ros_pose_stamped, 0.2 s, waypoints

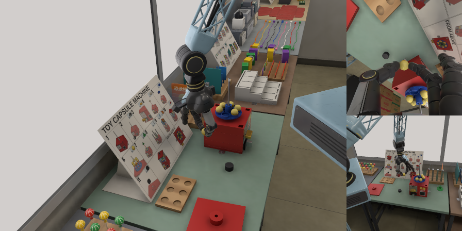R 531 301 147, 2 -16 -99, 99 15 0, 20, tips 0 -23 175, 30 95 177, 0 20 177, -30 94 176. Camera -342 672 785, 82 -24 -52, -32 -94 -7
pose: {position: {x: 0.5313, y: 0.3013, z: 0.1472}, orientation: {x: 0.650, y: 0.756, z: -0.053, w: 0.062}}
gripper: {position: 0.0197}
thumb: {thumb_x: 0.0000, thumb_y: -0.0229, thumb_z: 0.1752}
index: {index_x: 0.0303, index_y: 0.0947, index_z: 0.1765}
middle: {middle_x: 0.0000, middle_y: 0.0201, middle_z: 0.1774}
ring: {ring_x: -0.0303, ring_y: 0.0940, ring_z: 0.1760}

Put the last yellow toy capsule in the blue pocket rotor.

pose: {position: {x: 0.5454, y: 0.2734, z: 0.1631}, orientation: {x: 0.588, y: 0.803, z: -0.059, w: 0.080}}
gripper: {position: 0.0049}
thumb: {thumb_x: 0.0000, thumb_y: 0.0015, thumb_z: 0.1645}
index: {index_x: 0.0303, index_y: 0.0943, index_z: 0.1767}
middle: {middle_x: 0.0000, middle_y: -0.0177, middle_z: 0.1577}
